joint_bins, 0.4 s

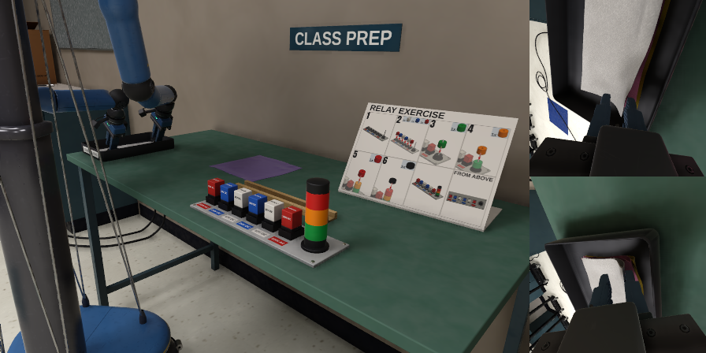R joints -3 13 72 23 -66 38, 586 -107 55, 32 38 -87, -56 -66 -50, 22. L joints -45 6 82 -30 -90 5, 429 26 54, 33 38 -86, -56 -66 -50, 22. Torso joints 830. Base. Camera -1053 -748 436, 94 10 -31, 10 -99 1

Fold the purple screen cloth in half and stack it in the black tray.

134 118 165 126 100 134 93 119 126 154 128 103 123 94 128 128 128 128
